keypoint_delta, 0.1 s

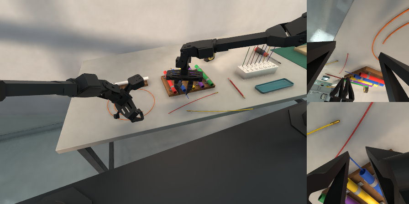R 100 450 514, 0 100 0, -98 0 21, 26. L -101 441 393, 42 88 24, -51 2 86, 66. Camera 524, -6 70 71, 100 9 0

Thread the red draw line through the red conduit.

R486501487497500489503500509 L500500500
